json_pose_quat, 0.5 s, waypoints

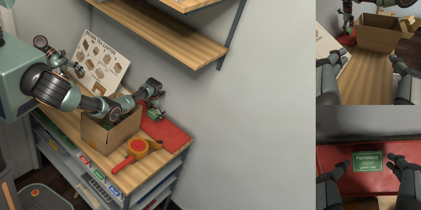R 671 -360 45, 25 -5 -97, -20 -98 0, 87, tips 0 -53 145, 12 52 147, -12 52 146. L 444 25 223, 8 -86 -50, -100 -9 0, 99, tips 0 59 146, 12 -58 147, -12 -58 147. Base. Camera -431 -835 1178, 69 29 -67, 51 -84 16
{"right": {"position": [0.671, -0.360, 0.045], "rotation": [0.011, 0.986, -0.102, 0.128], "gripper": 0.087, "thumb": [0.000, -0.053, 0.145], "index": [0.012, 0.052, 0.147], "middle": [-0.012, 0.052, 0.146]}, "left": {"position": [0.444, 0.025, 0.223], "rotation": [0.337, 0.638, -0.585, 0.371], "gripper": 0.099, "thumb": [0.000, 0.059, 0.146], "index": [0.012, -0.058, 0.147], "middle": [-0.012, -0.058, 0.147]}, "base": [0.000, 0.000, 0.000]}

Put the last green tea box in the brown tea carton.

{"right": {"position": [0.671, -0.361, 0.035], "rotation": [0.011, 0.986, -0.101, 0.130], "gripper": 0.086, "thumb": [0.000, -0.051, 0.145], "index": [0.012, 0.050, 0.147], "middle": [-0.012, 0.049, 0.146]}, "left": {"rotation": [0.338, 0.637, -0.585, 0.371], "gripper": 0.100, "thumb": [0.000, 0.060, 0.145]}}
